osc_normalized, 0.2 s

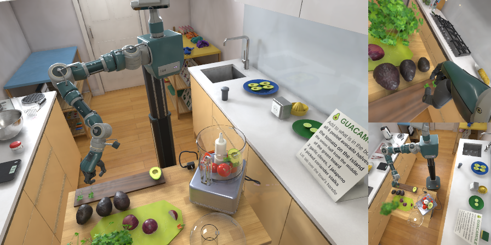R 381 -532 109, 0 0 -100, 45 -90 0, 13, tips 17 27 107, 17 66 108, 6 44 74, -10 40 66, -21 39 59. Base. Camera 1235 -526 886, -73 39 -56, 51 86 -7

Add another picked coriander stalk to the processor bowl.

[-0.190, -0.163, -0.122, 0.005, -0.002, -0.286, 0.74, 0.000, 0.000, 0.000, 0.000, 0.000, 0.000, 0.000, 0.000, 0.000, 0.000, 0.000, 0.000, 0.000, 0.000, 0.000, 0.000, 0.000, 0.000]
